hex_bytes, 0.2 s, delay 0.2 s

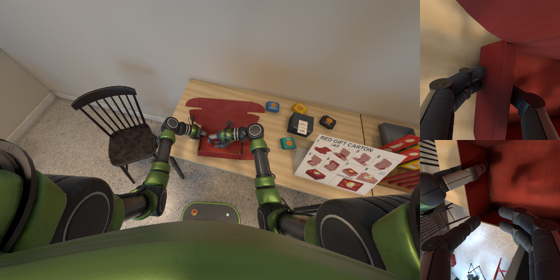R 19 778 370, -55 83 9, 83 55 -7, 26, tips 0 -22 146, 12 21 146, -12 21 147. L -53 856 451, 32 92 24, 95 -31 -8, 8, tips 0 9 147, 12 -14 147, -12 -17 148. Base. Camera 1700, 0 90 44, 100 0 0

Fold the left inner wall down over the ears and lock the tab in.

7F66C78E78967D4806CB8800800800800800800800800800800800800800800800FFF800800800800800800800800800800800800
